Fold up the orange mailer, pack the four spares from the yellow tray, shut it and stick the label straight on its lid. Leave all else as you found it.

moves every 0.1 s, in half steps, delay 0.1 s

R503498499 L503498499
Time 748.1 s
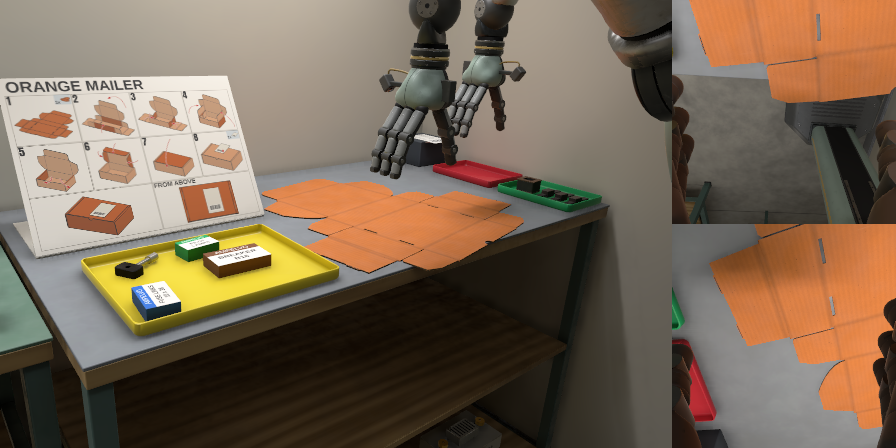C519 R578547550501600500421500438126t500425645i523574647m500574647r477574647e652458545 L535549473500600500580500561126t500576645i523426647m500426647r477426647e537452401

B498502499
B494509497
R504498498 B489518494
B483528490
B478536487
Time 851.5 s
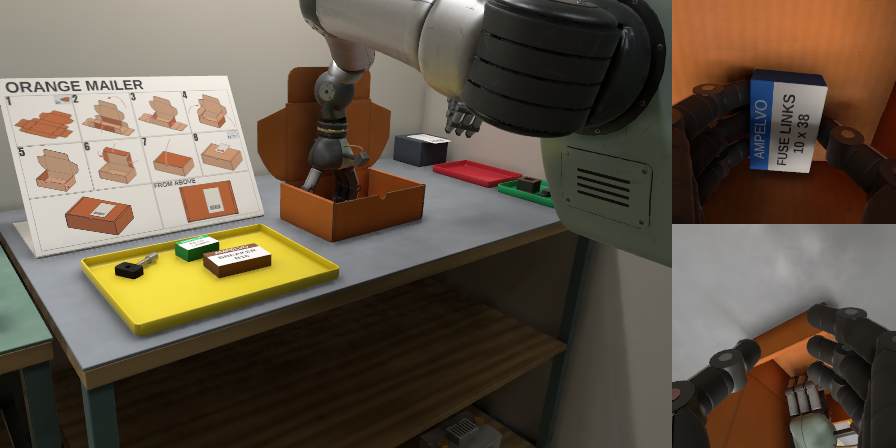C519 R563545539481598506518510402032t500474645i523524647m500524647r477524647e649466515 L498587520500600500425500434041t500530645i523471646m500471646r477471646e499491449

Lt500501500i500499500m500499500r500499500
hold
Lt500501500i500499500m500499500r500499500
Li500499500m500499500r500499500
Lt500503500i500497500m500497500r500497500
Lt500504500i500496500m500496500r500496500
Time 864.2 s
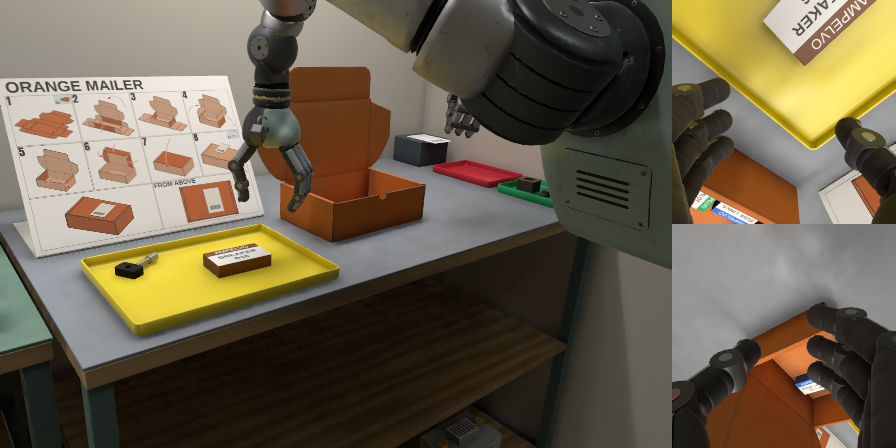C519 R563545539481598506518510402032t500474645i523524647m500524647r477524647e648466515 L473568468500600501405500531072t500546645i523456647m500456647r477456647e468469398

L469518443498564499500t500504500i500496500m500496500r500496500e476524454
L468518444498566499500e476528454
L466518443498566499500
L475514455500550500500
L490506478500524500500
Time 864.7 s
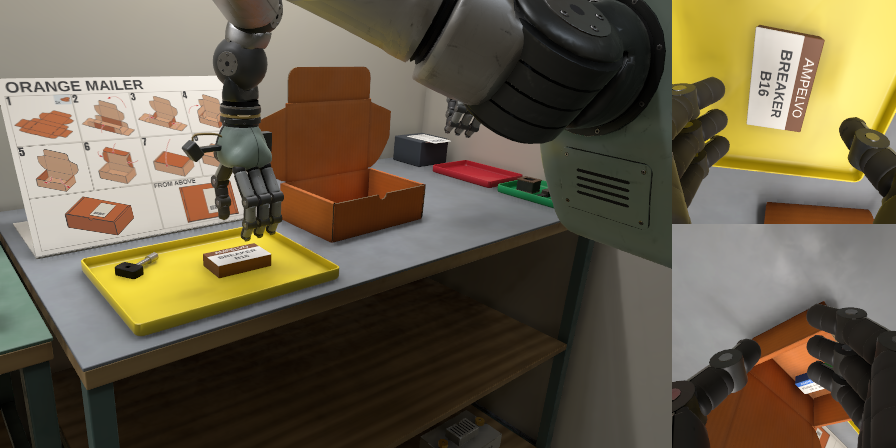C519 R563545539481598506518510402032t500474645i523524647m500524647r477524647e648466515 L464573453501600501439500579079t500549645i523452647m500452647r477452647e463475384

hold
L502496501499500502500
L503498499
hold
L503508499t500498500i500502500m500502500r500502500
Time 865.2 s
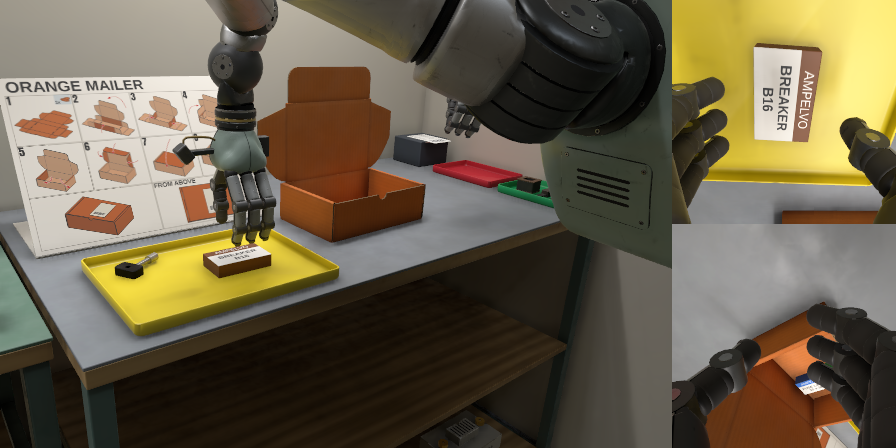C519 R563545539481598506518510402032t500474645i523524647m500524647r477524647e648466515 L464573453500600500439500579080t500549645i523452647m500452647r477452647e463475384

L503528502t500495500i500501500e492528514
L505542503t500498500m500501500r500501500e490538517
L503542502500498500500t500500501
L502534501t500498500i500502500m500502500r500502500
L503532499t500494500i500503500m500504500r500504500e492530509
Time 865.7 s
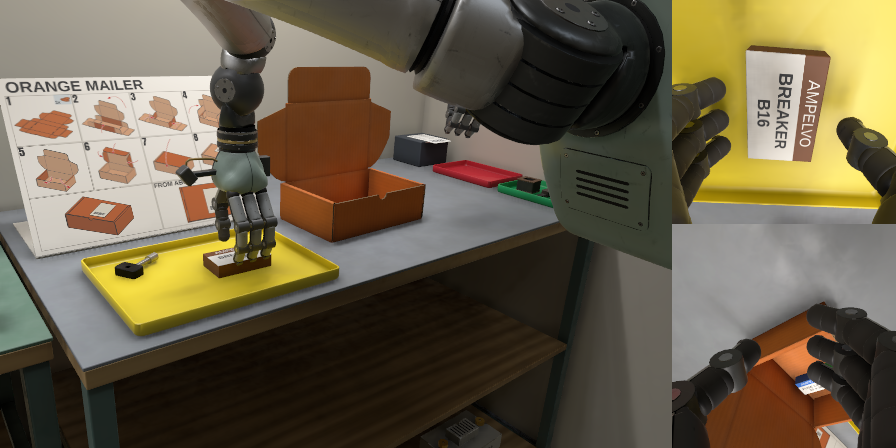C519 R563545539481598506518510402032t500474645i523524647m500524647r477524647e648466515 L464584454500600500438500579075t500547645i523454647m500454647r477454647e461481386

L504524498t500491500i500504500m500505500r500505500e491534504
Lt500501500i500500499m500500499r500501500e497516505
Li500500499m500499500r500499500
L503498499i500499500m500498500r500498500
Lt500495500i500504500m500505500r500504500
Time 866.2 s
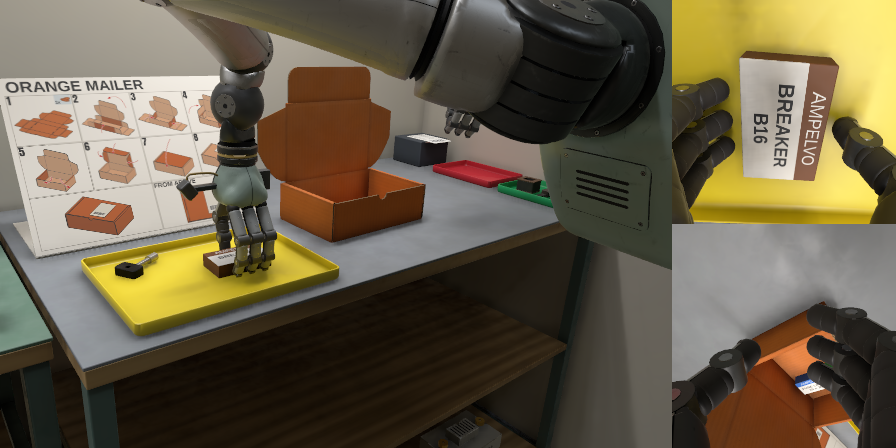C519 R563545539481598506518510402032t500474645i523524647m500524647r477524647e648466515 L464586454500600500438500579072t500545645i523455646m500456646r477456647e460485386

Lt500490500i500507500m500509500r500508500
Lt500489500i500511500m500512500r500511500
Lt500490500i500512500m500511500r500511500
Lt500497499i500502500m500501500r500502500
Lt500494499i500501500m500502500r500502500
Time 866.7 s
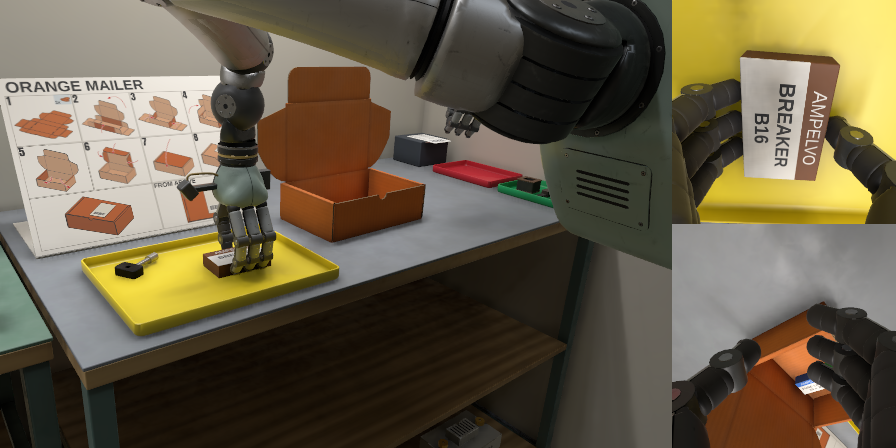C519 R563545539481598506518510402032t500474645i523524647m500524647r477524647e648466515 L464586454500600500438500579053t500537645i523466647m500466647r477466647e460485386

Lt500491498i500501499m500503499r500502499
Li500503499r500503499
Lt500491498i500505499m500506499r500505499
Li500505500
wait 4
L503496502
hold
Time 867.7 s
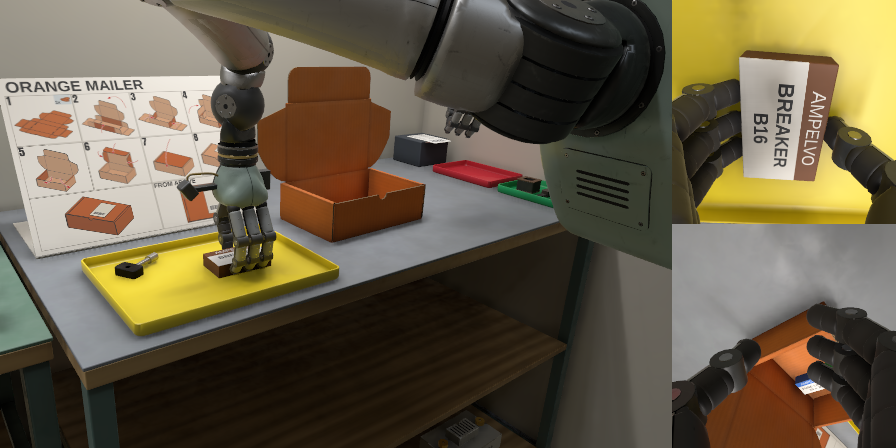C519 R563545539481598506518510402032t500474645i523524647m500524647r477524647e648466515 L464586454500600500438500579052t500535645i523465647m500466646r477465646e460485387

hold
hold
L501460498
L503424499
L508418507500496500500
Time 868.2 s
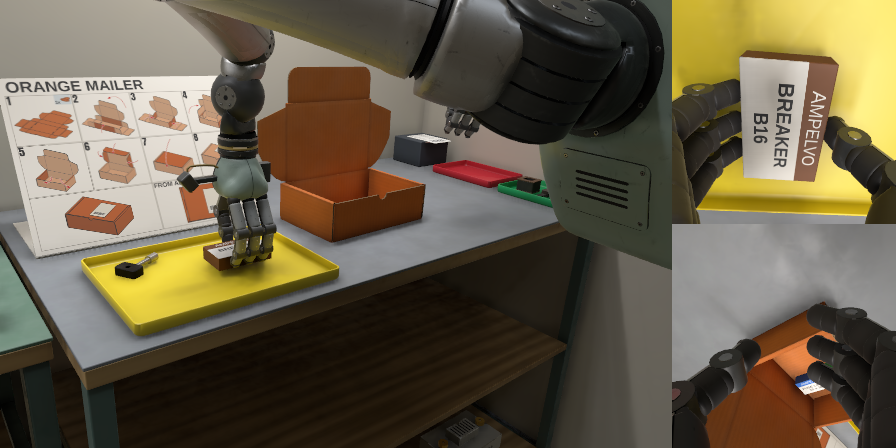C519 R562545539481598506518510402032t500474645i523524647m500524647r477524647e648466515 L464578454500600500438500579052t500535645i523465647m500466646r477466646e460482385

L513432514500486500500
L518452529499464502500
L525470540499444502500e515480546
L530482548500436500500e522472554
L533486551502436501500e523476557
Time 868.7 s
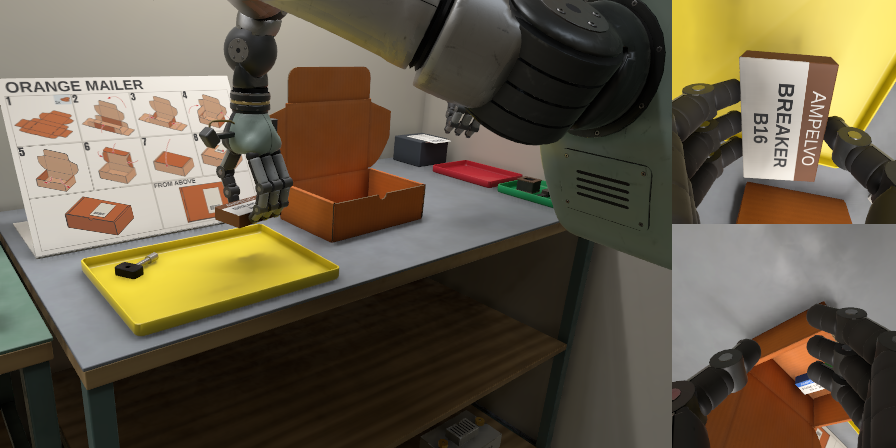C519 R563545539481598506518510402032t500474645i523524647m500524647r477524647e648466515 L470567465500600500411500545052t500535645i523465647m500466646r477466646e464475393

L533488551502436501500e520492558
L533488551502434501500e524490558
L532488553502434501500e530484559
L535488555502436501500e528494560
L541490556502440501500e528502563
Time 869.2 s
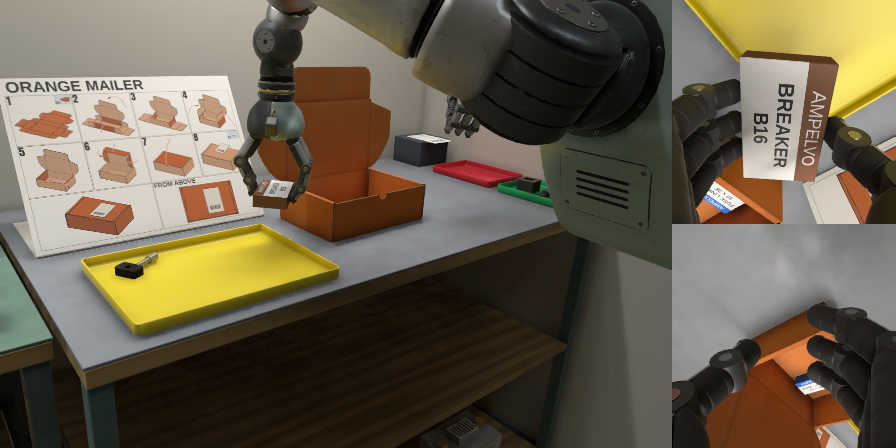C519 R563545539481598506518510402032t500474645i523524647m500524647r477524647e648466515 L478564478500600500400500491052t500535645i523465647m500466646r477466646e470472408

L546492561502448501500e537498568
L553494568502460501500e550490573
L559496573500472500500e556498579
L564496576500480500500e558510580
L568496578503480499500e563514578
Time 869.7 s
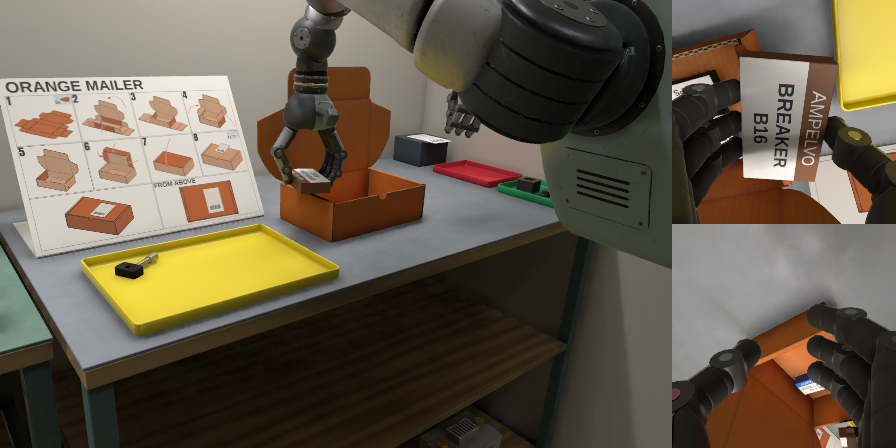C519 R563545539481598506518510402032t500474645i523524647m500524647r477524647e648466515 L494563501500600499410500456052t500535645i523465647m500466646r477466646e483471428

L568496578503480499500
L566496577502480501500e585512577
L568496578502480501500e598510575
L566498577502480501500e602522571
L558506571502480501500
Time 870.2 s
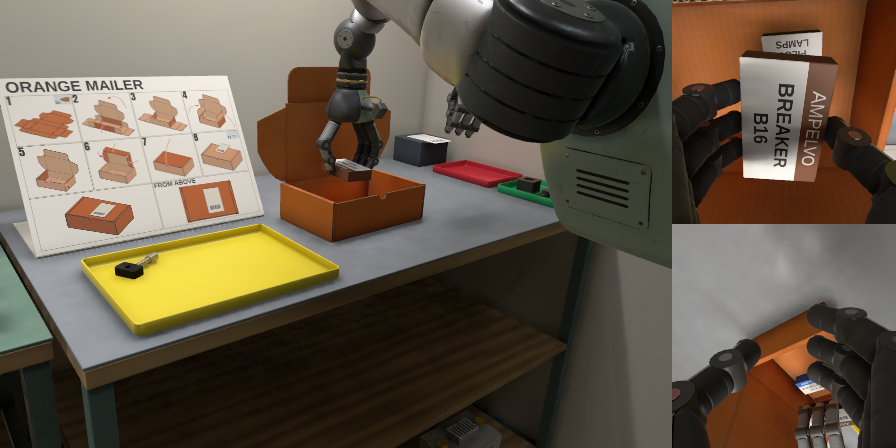C519 R563545539481598506518510402032t500474645i523524647m500524647r477524647e648466515 L510563521500600499420500441052t500535645i523465647m500466646r477466646e506475447

L549518559503484499500
L532542537503490499500
L514562515
L502572501
L499568497
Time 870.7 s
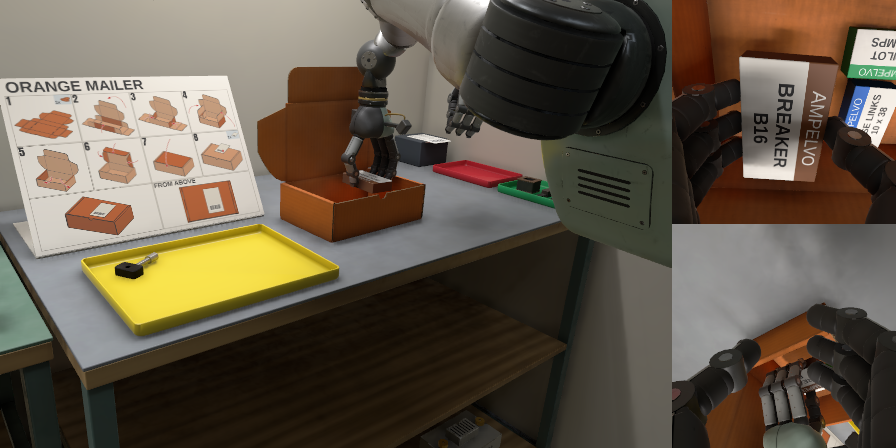C519 R563545539481598506518510402032t500474645i523524647m500524647r477524647e648466515 L517576531500600500425500434052t500535645i523465647m500466646r477466646e518488456

L501558494
L500540496
L500520496
L500504496
hold
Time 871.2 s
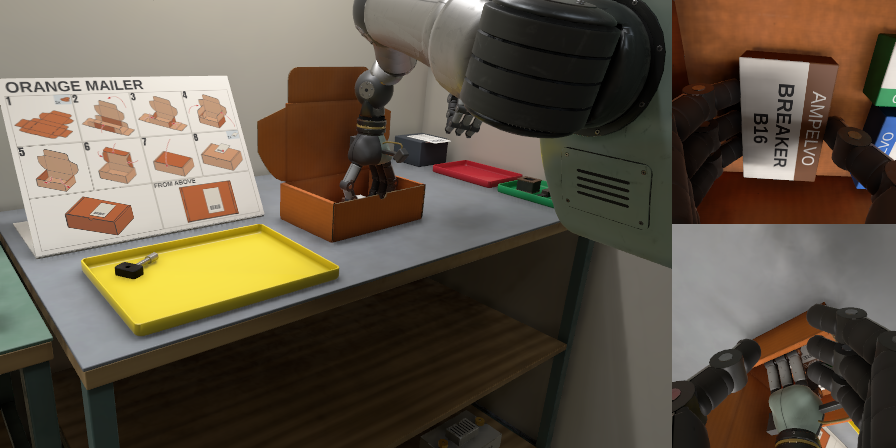C519 R563545539481598506518510402032t500474645i523524647m500524647r477524647e649466515 L517586531500600500425500434052t500535645i523465647m500466646r477466646e517494457

hold
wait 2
L497498494
L496498491
hold
hold
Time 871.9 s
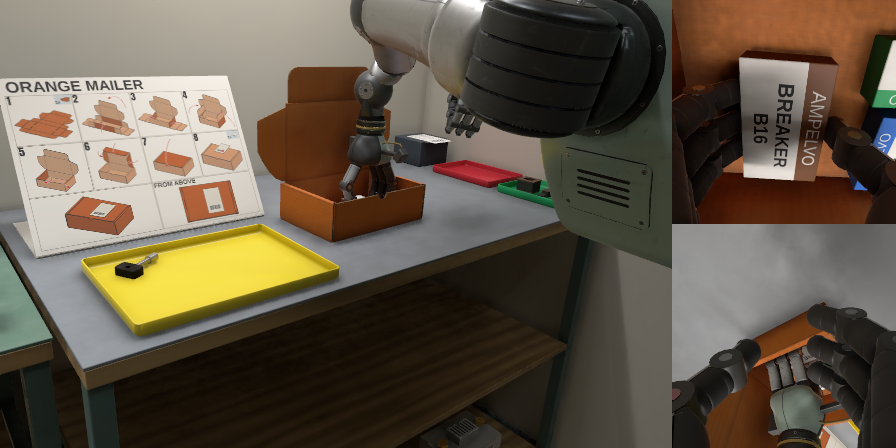C519 R563545539481598506518510402032t500474645i523524647m500524647r477524647e648466515 L517586530500600500425500434052t500535645i523465647m500466646r477466646e516493457

hold
L500500496
L500502496t500494499i500504499m500505499
Lt500498500i500501500m500502500r500501500
Lt500501500i500499500m500499500r500499500
hold
